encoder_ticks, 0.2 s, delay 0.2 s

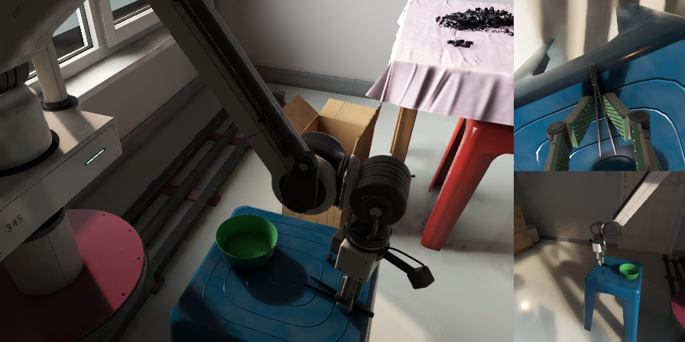R joints 1 55 143 1 93 -167, 735 -11 491, -5 1 -100, -25 -97 0, 12. Torso joints 37. Base. Camera 741 -491 1097, -28 76 -59, 94 34 0
2060,2674,3670,2055,3105,154,12,37,0,0,2048

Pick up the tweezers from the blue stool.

2060,2624,3680,2034,3048,282,16,37,0,0,2048
